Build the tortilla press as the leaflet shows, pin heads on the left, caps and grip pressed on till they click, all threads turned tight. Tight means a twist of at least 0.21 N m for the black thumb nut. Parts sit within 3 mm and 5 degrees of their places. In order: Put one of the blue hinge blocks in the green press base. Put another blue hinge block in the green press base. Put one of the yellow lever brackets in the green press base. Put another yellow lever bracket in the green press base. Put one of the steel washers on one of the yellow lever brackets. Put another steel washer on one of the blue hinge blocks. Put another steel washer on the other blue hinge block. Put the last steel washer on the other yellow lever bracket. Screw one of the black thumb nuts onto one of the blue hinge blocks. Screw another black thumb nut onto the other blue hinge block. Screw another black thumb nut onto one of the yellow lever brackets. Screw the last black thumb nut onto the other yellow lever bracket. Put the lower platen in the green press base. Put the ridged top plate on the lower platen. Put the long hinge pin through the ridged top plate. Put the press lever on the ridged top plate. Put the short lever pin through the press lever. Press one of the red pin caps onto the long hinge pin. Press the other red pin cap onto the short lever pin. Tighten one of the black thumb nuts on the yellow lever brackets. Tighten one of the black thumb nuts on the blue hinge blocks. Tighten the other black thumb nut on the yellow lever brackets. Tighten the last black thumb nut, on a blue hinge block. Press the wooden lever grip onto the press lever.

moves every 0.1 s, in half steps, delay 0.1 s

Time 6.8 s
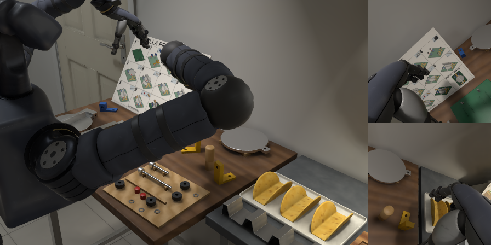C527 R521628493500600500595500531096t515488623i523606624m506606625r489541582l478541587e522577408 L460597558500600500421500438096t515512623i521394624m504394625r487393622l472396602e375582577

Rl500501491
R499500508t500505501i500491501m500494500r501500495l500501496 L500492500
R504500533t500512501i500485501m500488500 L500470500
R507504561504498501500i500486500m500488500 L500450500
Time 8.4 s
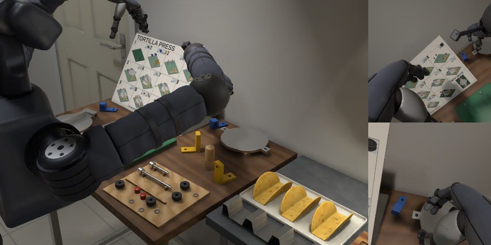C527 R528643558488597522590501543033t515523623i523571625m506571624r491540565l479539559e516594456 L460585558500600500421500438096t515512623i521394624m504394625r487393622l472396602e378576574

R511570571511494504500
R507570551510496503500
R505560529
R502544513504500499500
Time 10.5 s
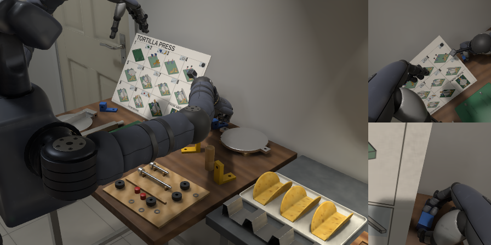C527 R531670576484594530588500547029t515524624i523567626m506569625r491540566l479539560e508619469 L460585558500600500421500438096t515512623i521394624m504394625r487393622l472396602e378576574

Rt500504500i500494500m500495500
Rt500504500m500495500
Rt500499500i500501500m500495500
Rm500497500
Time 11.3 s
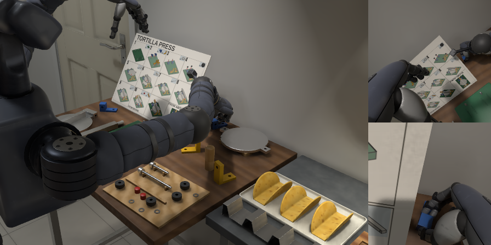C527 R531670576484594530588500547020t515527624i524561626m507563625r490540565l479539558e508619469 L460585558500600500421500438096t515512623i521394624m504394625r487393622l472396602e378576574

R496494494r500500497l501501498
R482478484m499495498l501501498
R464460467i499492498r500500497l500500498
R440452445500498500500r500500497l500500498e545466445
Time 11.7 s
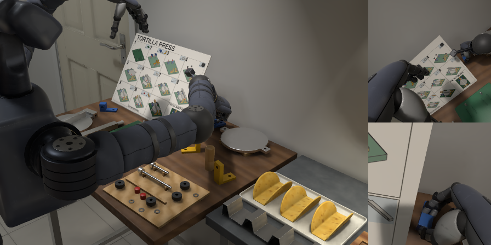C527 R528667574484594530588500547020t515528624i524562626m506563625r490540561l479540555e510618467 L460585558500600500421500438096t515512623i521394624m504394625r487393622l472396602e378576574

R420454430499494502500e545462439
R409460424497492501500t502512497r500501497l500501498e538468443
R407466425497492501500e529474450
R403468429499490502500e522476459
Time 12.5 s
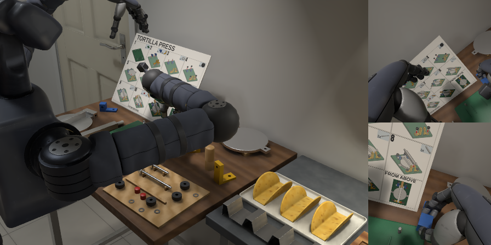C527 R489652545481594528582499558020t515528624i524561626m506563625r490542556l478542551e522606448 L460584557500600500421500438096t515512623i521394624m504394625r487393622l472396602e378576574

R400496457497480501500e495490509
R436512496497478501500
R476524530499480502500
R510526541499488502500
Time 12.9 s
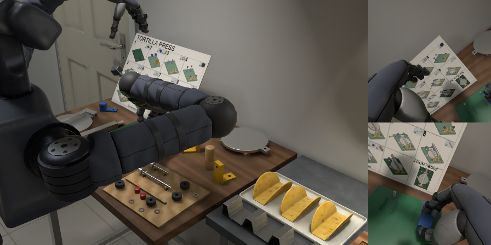C527 R472653539477594525573500569020t515528624i524561626m506563625r490543555l478542551e521605450 L460584557500600500421500438096t515512623i521394624m504394625r487393622l472396602e378576574

R523516533
R516506516
R505500504
hold
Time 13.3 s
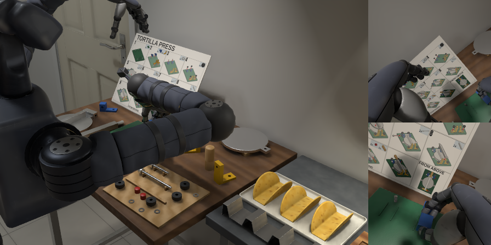C527 R475656545475594524570501571020t515528624i524561626m506563625r490543555l478542551e520608452 L460585558500600500421500438096t515512623i521394624m504394625r487393622l472396602e378576574

R500500500
R500502500502502501500
R502506501504506501500
R502508501506512502500
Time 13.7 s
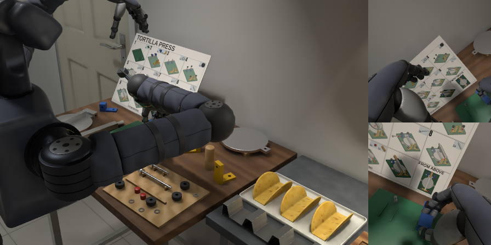C527 R475656545475594525571500570020t515528624i524561626m506563625r490543555l478542551e520608452 L460585558500600500421500438096t515512623i521394624m504394625r487393622l472396602e378576574

R500510500
R500510500
R500510500
R501512498
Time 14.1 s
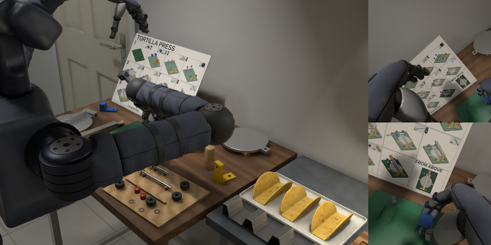C527 R476658545476593528574499567020t515528624i524561626m506563625r490543555l478542551e520610452 L460585558500600500421500438096t515512623i521394624m504394625r487393622l472396602e378576574

R499510497
hold
R500500500
Re500494500
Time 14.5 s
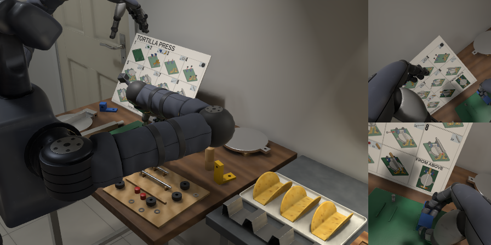C527 R476660545476593528574499567020t515528624i524561626m506563625r490543555l478542551e520612452 L460585558500600500421500438096t515512623i521394624m504394625r487393622l472396602e378576574

hold
hold
R501502498504502501500
R501506498508502507500t503512497i498491497m500496499
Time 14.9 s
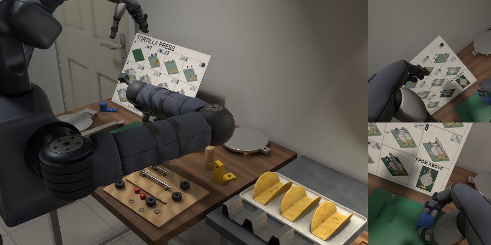C527 R476660545476593528574499567020t515528624i524561626m506563625r490543555l478542551e520611452 L460585558500600500421500438096t515512623i521394624m504394625r487393622l472396602e378576574

R503510497511500510500
R506512496511500512500
R504512495511500512500
R503512497510500509500
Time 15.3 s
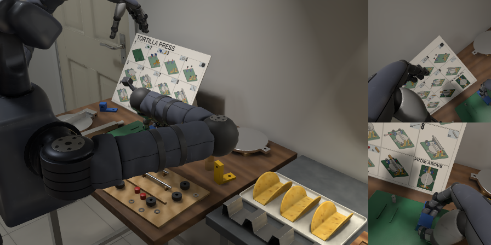C527 R476662545469588535575500566020t516527624i523561626m506563625r490543555l478542551e522616448 L460585558500600500421500438096t515512623i521394624m504394625r487393622l472396602e378576574

R501512496506500506500
R501510496
R503504499
R500500500494500494500e496480513
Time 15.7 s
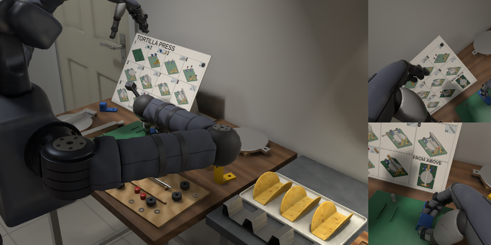C527 R476664544466586539575500566020t516527624i523561626m506563625r490543555l478542551e523620445 L460585558500600500421500438096t515512623i521394624m504394625r487393622l472396602e378576574

R497500503487500487500t501512497
R494500504486500485500
R494502504489500488500
R497502503
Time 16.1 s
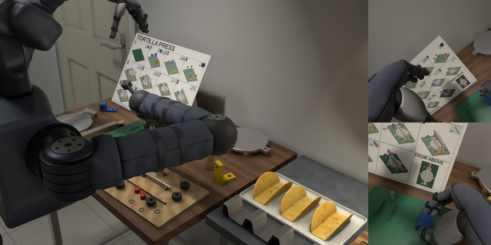C527 R476665545473591532575499566020t515528624i523561626m506563625r490543555l478542551e522616449 L460584558500600500421500438096t515512623i521394624m504394625r487393622l472396602e378576574

hold
hold
hold
hold
Rt501506499i499496499m500498500
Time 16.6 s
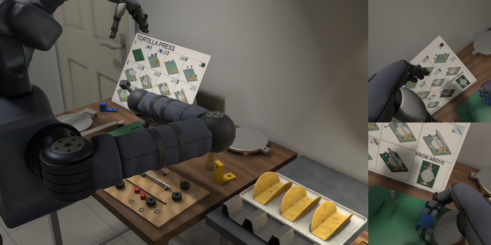C527 R476665545474592530575499566020t515528624i523561626m506563625r490543555l478542551e521615451 L460585558500600500421500438096t515512623i521394624m504394625r487393622l472396602e378576574

Rt500499500i500499500m500499500
Rt500498500i500502500m500502500
Rt500497500i500503500m500503500
Rt500497500i500504500m500505500
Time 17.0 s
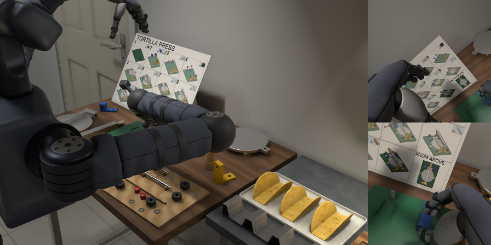C527 R476665545474592530575499566023t515525625i523563626m506564626r490543555l478542551e521615451 L460585558500600500421500438096t515512623i521394624m504394625r487393622l472396602e378576574

R500494500t500497500i500504500
R500466500t500500499i500505500m500503500r500498504l500498504
R500440500t500501500l500499503
R498440499t500502500r500498507l501498506
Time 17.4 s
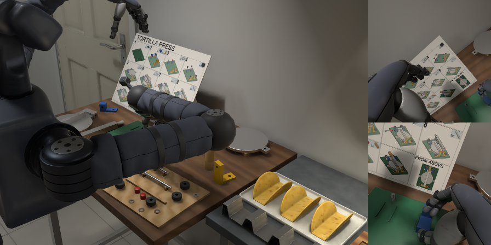C527 R476661545474592530575499566030t515523624i523568626m506568626r490542557l478541552e521614451 L460585558500600500421500438096t515512623i521394624m504394625r487393622l472396602e378576574

R498456499i500500499r500500504e497472501
R500478500r500500503l500500503e497478501
Rr500500502l500500502e501490498
R500500500l500500502
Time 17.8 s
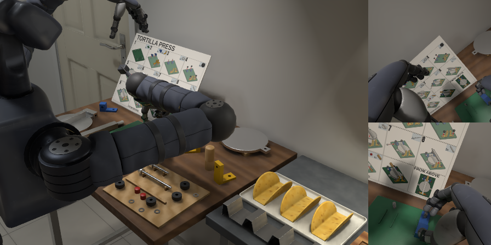C527 R476653545474592530575499566029t515525624i523569625m506569626r490541563l478540557e521607451 L460585557500600500421500438096t515512623i521394624m504394625r487393622l472396602e378576574

Rr500500502
hold
R500494500r500500502l501500501 L500496500
R500488500r500499501e500490500 L500488500e496484499
R501478498e500480500 L500478500e496474499
R501470498e500470500 L499470497e498468499
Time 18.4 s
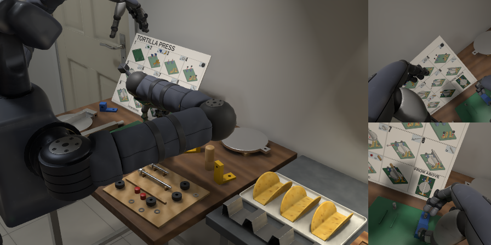C527 R476652545474592530575499566029t515525624i523569625m506569626r490541566l479539559e521606451 L460583558500600500421500438096t515512623i521394624m504394625r487393622l472396602e378575574

R501464498e500464500 L499462497e500464500
R500456500e499456502 L500454500e501458498
R500450500e499456502 L500452500e503456499
R500450500e499454502 L500452500e503456499
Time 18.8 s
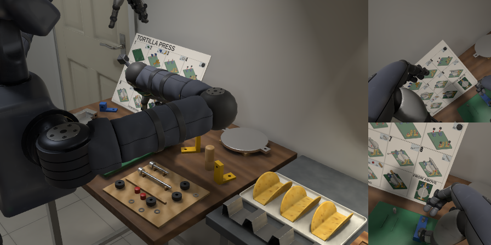C527 R476644545474592530575499566029t515525624i523569625m506569626r490540566l479539560e521599451 L460575558500600500421500438096t515512623i521394624m504394625r487393622l472396602e378567574

R500456500e500456500 L500454500e500458500
R500460500e499460502 L500458500e500460500
R500460500e499462502 L500460500e500460500
R500460500e500460500 L500462500e500460500
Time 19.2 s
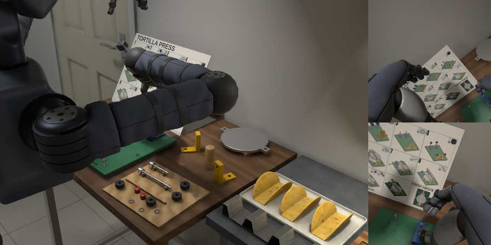C527 R476634545474592530575499566029t515525624i523569625m506569626r490540566l479539560e521589451 L460565558500600500421500438096t515512623i521394624m504394625r487393622l472396602e378558574

R500460500e500460500 L500460500e500460500
R499460497e500460500 L500460500e500460500
R499462497e500460500 L501460498e500460500
R500458500e499460502 L499458497e500460500
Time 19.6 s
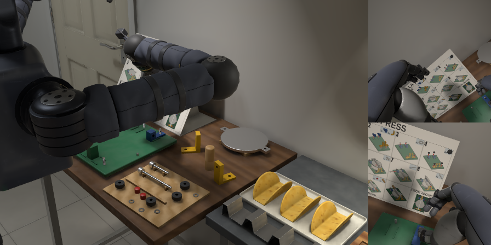C527 R476625545474592530575499566029t515525624i523569625m506569626r490540566l479539560e521581451 L460557558500600500421500438096t515512623i521394624m504394625r487393622l472396602e378549574

R500458500e499460502 L498458499e500460500
R500460500e499460502 L500462500e500460500
R500462500e500460500 L500464500e500460500
R500458500e500460500 L500458500e500460500
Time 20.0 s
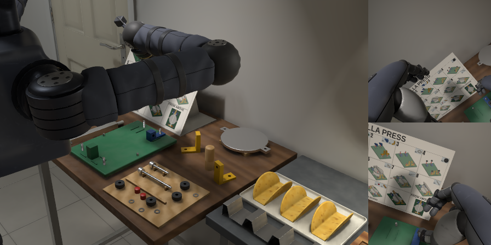C527 R476616545474592530575499566029t515525624i523569625m506569626r490540566l479539560e521572451 L460548558500600500421500438096t515512623i521394624m504394625r487393622l472396602e378540574

R500460500e500460500 L500458500e500460500
R500462500e500460500 L501460498e500460500
R500460500e500460500 L501460498e500460500
R500460500e500462500 L500462500e500460500
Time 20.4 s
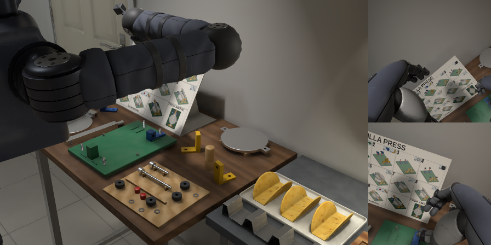C527 R476608545474592530575499566029t515525624i523569625m506569626r490540566l479539560e521563451 L460539558500600500421500438096t515512623i521394624m504394625r487393622l472396602e378532574

R501460498e500460500 L500460500e499460502
R501458498e500458500 L500458500e500458500
R500458500e500458500 L500458500e500458500
R500460500e499458502 L498460499e500460500
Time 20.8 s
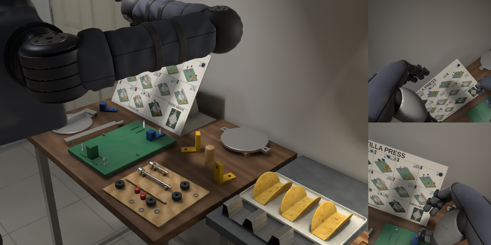C527 R476599545474592530575499566029t515525624i523569625m506569626r490540566l479539560e521554451 L460530558500600500421500438096t515512623i521394624m504394625r487393622l472396602e378523574

R500458500e499458502 L498458499e500460500
R500458500e500460500 L500458500e500458500
R500458500e500458500 L500458500e500456500
R501462498e499460502 L501462498e497458501
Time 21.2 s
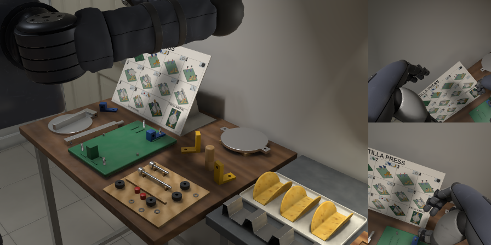C527 R476590545474592530575499566029t515525624i523569625m506569626r490540566l479539560e521545451 L460522558500600500421500438096t515512623i521394624m504394625r487393622l472396602e378514574

R499468497e499462502 L501468498e497462503
R498478499e499472502 L500476500e497472501
R500486500 L500486500e497484501
hold
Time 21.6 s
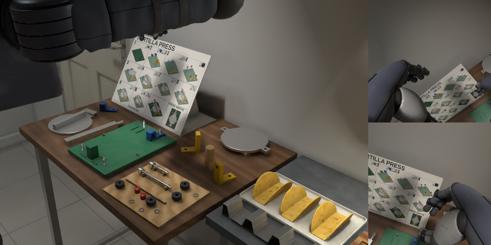C527 R476583545474592530575499566029t515525624i523569625m506569626r490540566l479539560e521538451 L460515557500600500421500438096t515512623i521394624m504394625r487393622l472396602e378506574

hold
hold
hold
hold
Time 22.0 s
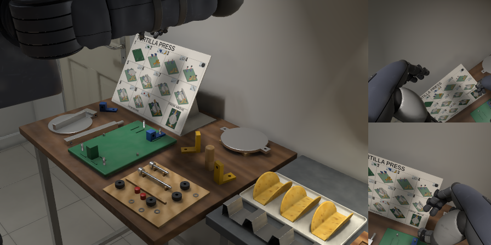C527 R476583545474592530575499566029t515525624i523569625m506569626r490540566l479539560e521537451 L460514558500600500421500438096t515512623i521394624m504394625r487393622l472396602e377505574

hold
Li501500500r500511501l500502501
Li502500500m501500500r500542494l502524507
Lm502500500r502564467l506554496
Li502500500r503552448l507562468
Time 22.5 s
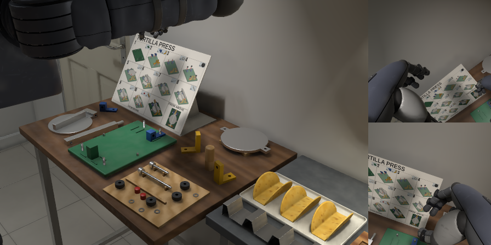C527 R476582545474592530575499566029t515525624i523569625m506569626r490540566l479539560e521537451 L460514558500600500421500438096t515512623i522395624m504394625r487421620l473410608e377505574

Lr502524453l504539454
Ll502512462
hold
Lt500499500i500501500m500501500r500500497
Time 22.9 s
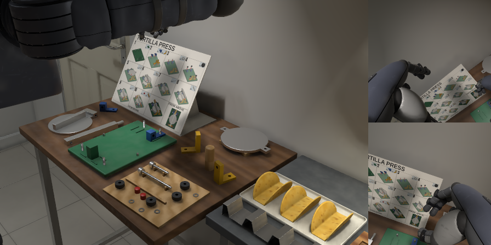C527 R476582545474592530575499566029t515525624i523569625m506569626r490540566l479539560e521537451 L460514558500600500421500438096t515512623i524395624m506394625r490460568l478461563e377505574

L489506513500502500500t500491501i500512501m500509500l500500498
L474518536500506500500t500489501i500515501m500512500
L458540558500512500500t500485501i500513500m500512500
L449564574500520500500t500487500i500511500m500512500
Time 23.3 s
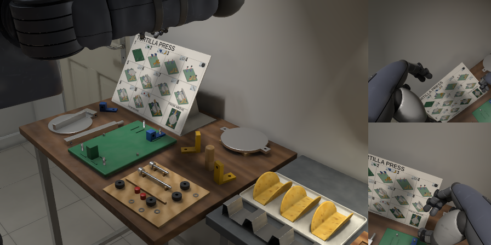C527 R476582545474592531575499566029t515525624i523569625m506569626r490540566l479539560e521537451 L457517562500600500420500441082t515503624i524408625m506403625r490460566l478461560e374508575

L446580577500526500500t500487500i500512500m500512500
L449588572500526500500t500486500i500513500m500512500
L454592563500526500500t500487500i500511500m500512500
L458596558500524500500i500505500m500511500
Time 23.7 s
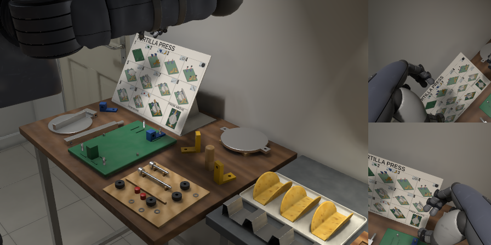C527 R476582545474592530575499566029t515525624i523569625m506569626r490540566l479539560e521537451 L446534578500600500410500456051t515487624i524422625m506418625r490460566l478461560e357524578

L470572541500518500500t500498500i500503500m500505500
L486532517t500498500m500503500
Lt500493499i500505499m500503499r500500499l501500499
L503498499t500499500i500501500m500501500r501500500l501500500
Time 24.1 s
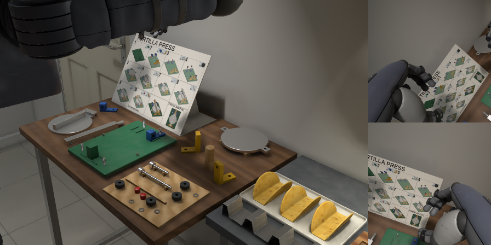C527 R476582545474592530575499566029t515525624i523569625m506569626r490540566l479539560e521537451 L440547585500600500406500466040t515481624i524426625m506426625r490460566l478461560e346534576

Lr500500501
Lr500500501
Lt500501500e503510503
L500500500e511514506
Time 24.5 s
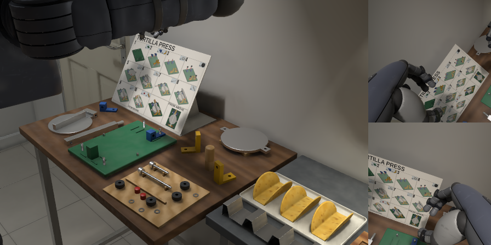C527 R476582545474592530575499566029t515525624i523569625m506569626r490540566l479539560e521537451 L441546585500600500406500466038t515480624i524427625m506427625r490460566l479461560e346534576

Le512522508
Le515520507
Le515520507
Le514526509
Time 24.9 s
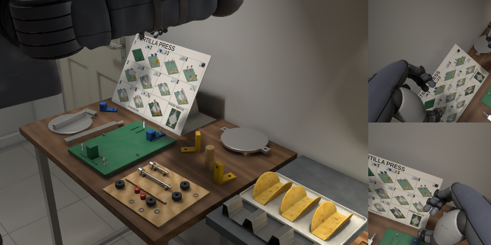C527 R476583545474592530575499566029t515525624i523569625m506569626r490540566l479539560e521537451 L441547585500600500406500466037t515480624i524427625m506427625r490460566l479461560e348538577

Le518526508
Re499504502 Le519528506
Re499502502 Le525532508
Le529532507
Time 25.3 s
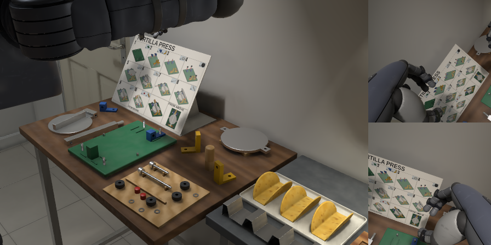C527 R476582545474592530575499566029t515525624i523569625m506569626r490540566l479539560e521537451 L441546585500600500406500466037t515480624i524427625m506427625r490460566l479461560e352544579

Le529540507
Le540540507
R500498500 Le544542506
Le551544504
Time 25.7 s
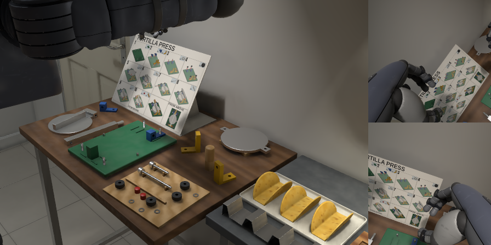C527 R476582545474592530575499566029t515525624i523569625m506569626r490540566l479539560e521537451 L441546585500600500406500466037t515480624i524427625m506427625r490460566l479461560e359552580

Le558546502
Le557542500
hold
hold
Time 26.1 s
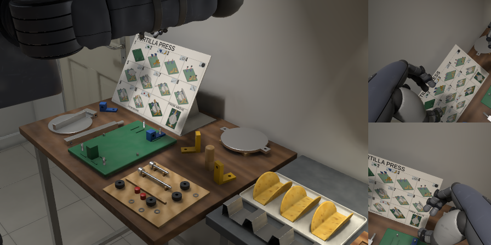C527 R476582545474592530575499566029t515525624i523569625m506569626r490540566l479539560e521537451 L441547585500600499406500466037t515480624i524427625m506427625r490460566l479461560e370561581

hold
L486518517500506500500e459500495
L474540536500510500500e418496488
L466568548500516500500e392496477
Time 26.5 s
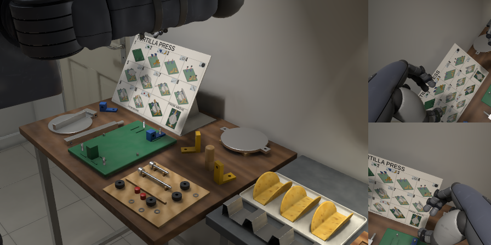C527 R476582545474592530575499566029t515525624i523569625m506569626r490540566l479539560e521537451 L439549588500600500405500468037t515480624i524427625m506427625r490460566l479461560e368562580

L465590550500520500500e400508470
L466602546500520500500e423522466
L472604539500518500500e449538469
L478606535500518500500e466548470
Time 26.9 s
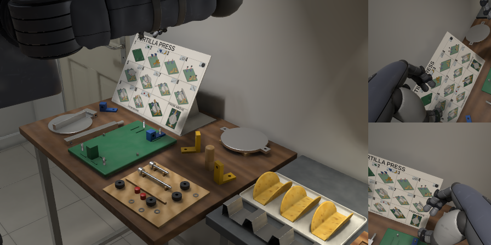C527 R475582545475592530575499566029t515525624i523569625m506569626r490540566l479539560e521537451 L432568598500600500402500482037t515480624i524427625m506427625r490460566l479461560e348564575

L481610532500516500500e476548471
L480612529502516501500e482548471
L479612527502514501500
L482614524500512500500
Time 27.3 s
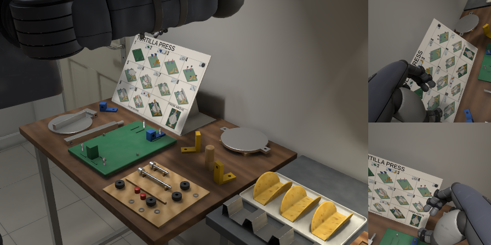C527 R476582545474592530575499566029t515525624i523569625m506569626r490540566l479539560e521537451 L428592605500600500400500494037t515480624i524427625m506427625r490460566l479461560e342574568

L485614520500512500500
L488614517502512501500
L491612516502510501500
L491614514500508500500
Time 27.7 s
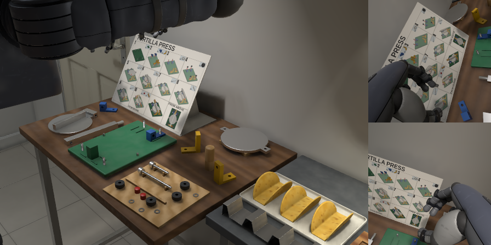C527 R476582545474592530575499566029t515525624i523569625m506569626r490540566l479539560e521537451 L424617609500600500400500503037t515480624i524427625m506427625r490460566l479461560e342583563

L492616512500508500500
L492616510502506501500
L496612507502506501500
L497604503
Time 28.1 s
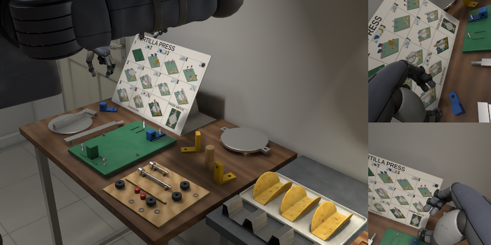C527 R476582545474592530575499566029t515525624i523569625m506569626r490540566l479539560e521537451 L422642612500600500400500508037t515480624i524427625m506427625r490460566l479461560e346592559

L499592502
L499572502
L498552499
L500526500
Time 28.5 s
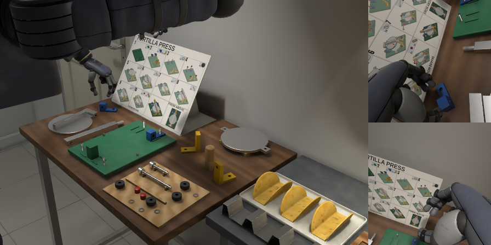C527 R476582545474592530575499566029t515525624i523569625m506569626r490540566l479539560e521537451 L422660612500600500400500509037t515480624i524427625m506427625r490460566l479461560e352599556

L500508500
hold
hold
L498514499
L497528501
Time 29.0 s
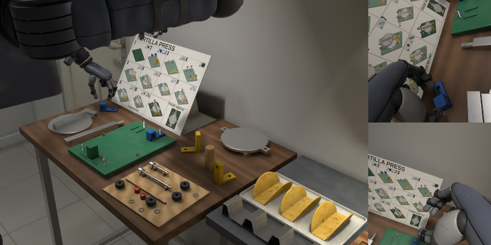C527 R476582545474592530575499566029t515525624i523569625m506569626r490540566l479539560e521537451 L422662612500600500400500509037t515480624i524427625m506427625r490460566l479461560e353600555

L500534500
L500532500
L500520500
L500506500
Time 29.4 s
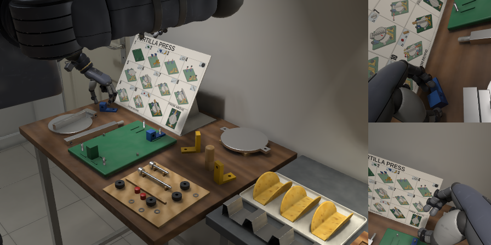C527 R476582545474592530575499566029t515525624i523569625m506569626r490540566l479539560e521537451 L422669613500600500400500509037t515480624i524427625m506427625r490460566l479461560e356602555

hold
hold
Lt500495500i500505500m501505500
hold
Li500505500m500505500
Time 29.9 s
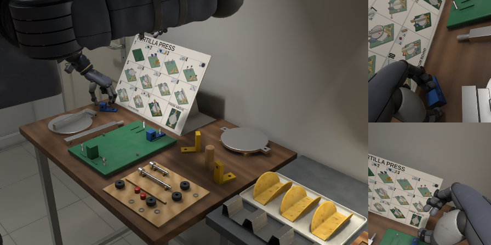C527 R476582545474592530575499566029t515525624i523569625m506569626r490540566l479539560e521537451 L422670613500600500400500509033t515477624i524429625m506429625r490460566l479461560e356602555

Lt500496500i500505500m500505500
Lt500496500i500505500m500505500
Li500505500m500505500
Lt500496500i500505500m500505500
